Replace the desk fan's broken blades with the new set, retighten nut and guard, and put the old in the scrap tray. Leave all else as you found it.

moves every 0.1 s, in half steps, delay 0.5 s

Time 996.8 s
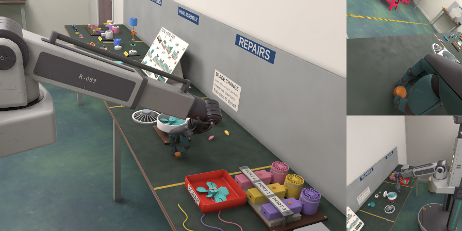C526 R514668529500600500426500567016t515530622i524561623m506561623r492530574l483531565e516609504

R498442520500466500500
R497458534500464500500r500500496
R497474545500464503500
R495488552500464503500
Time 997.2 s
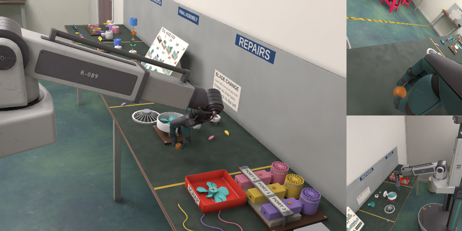C526 R514657529500600500425500566016t515530622i524561622m506561623r492529569l483530560e516600504

R495496552500466500500
R493500551500466500500
R493500551500464500500
R493500551500464500500
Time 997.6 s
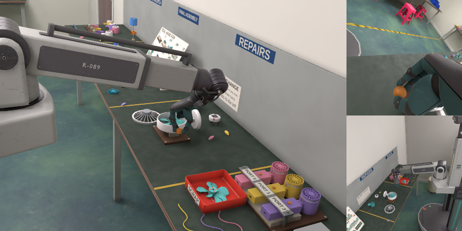C526 R514644533501600500412501547016t515530622i524561622m506561623r492528566l484531557e518589513

R495502552501466502500
R496502554501466502500
R494500555500464500500
R491502557500464500500
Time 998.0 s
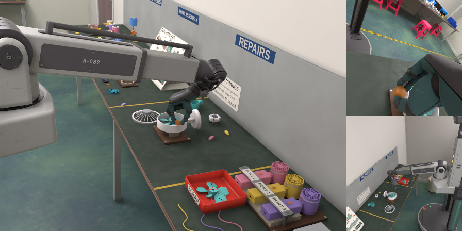C526 R512642544500600500403500522016t515530622i524561622m506561623r492528565l484531557e520588529

R493506556500468500500i498492498
R495514546500476500500t502514496
R497520534500482500500
R499522517
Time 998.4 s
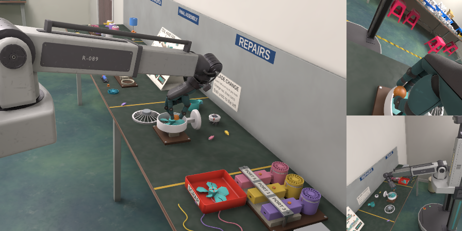C526 R511642555500600500400500495016t515530622i524561622m506561623r492528565l484531557e519589546

R501518504
R502510499
hold
hold
